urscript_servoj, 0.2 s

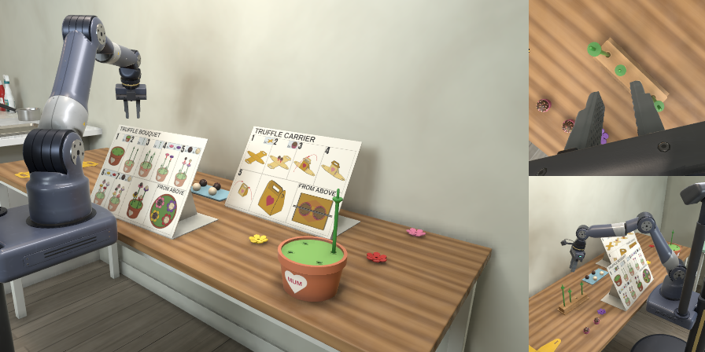R joints -36 41 55 7 67 160, 546 379 275, 18 26 -95, 81 -58 -1, 30. Torso joints 501. Base. Camera -391 -1005 475, 76 59 -27, 61 -79 2
servoj([-0.6217, 0.7165, 0.9512, 0.1179, 1.1737, 2.7846])
rq_move(186)
set_torso([0.501])
set_base([0.000, 0.000, 0.0000])

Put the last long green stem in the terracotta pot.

servoj([-0.6632, 0.8342, 0.7765, 0.1309, 1.2285, 2.7517])
set_base([0.000, 0.000, 0.0001])
